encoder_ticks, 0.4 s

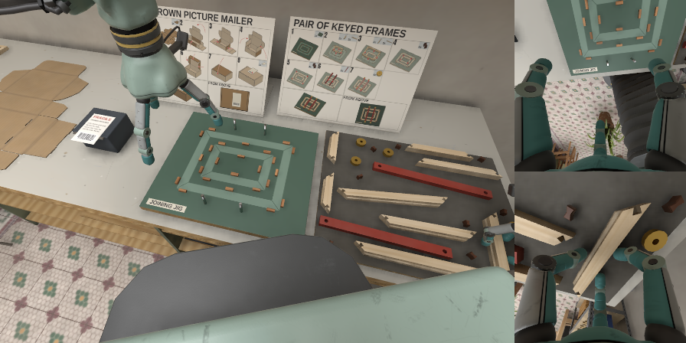R joints 33 109 -83 105 -97 45 -78, 173 -620 28, 0 0 -100, -48 -88 1, 46, tips 0 -31 146, 27 15 146, -27 15 146. L joints 108 27 -93 107 -109 110 -46, 445 85 279, 0 0 -100, 0 -100 0, 142, tips 0 82 147, 71 -41 147, -71 -41 147. Torso joints 439. Base. Head -10 55. Camera 96 -15 603, 56 -9 -83, -17 -99 0
2420,3284,1099,3248,948,2566,1164,46,0,-31,146,27,15,146,-27,15,146,3277,2356,988,3268,812,3296,1529,142,0,82,147,71,-41,147,-71,-41,147,439,0,0,2048,1938,2679

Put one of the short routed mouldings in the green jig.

2420,3284,1099,3248,948,2565,1164,38,0,-27,146,24,13,146,-24,13,146,3277,2356,989,3268,812,3296,1529,142,0,82,147,71,-41,147,-71,-41,147,439,0,0,2048,1938,2679
